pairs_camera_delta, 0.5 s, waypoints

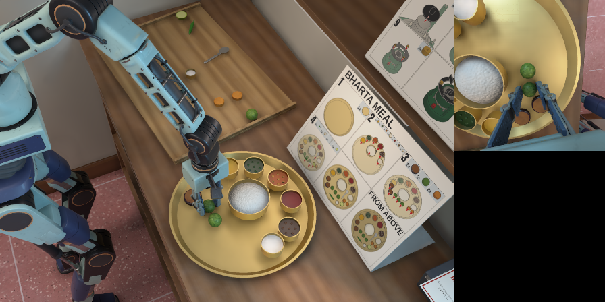R -48 136 1318, 1 61 79, -83 45 -33, 37. Base. Camera 1151, -1 -62 -79

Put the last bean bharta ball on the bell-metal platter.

position x=+0 y=-9 z=-10 grip=+6 | base forward=+0 left=+0 turn_left=+0.0
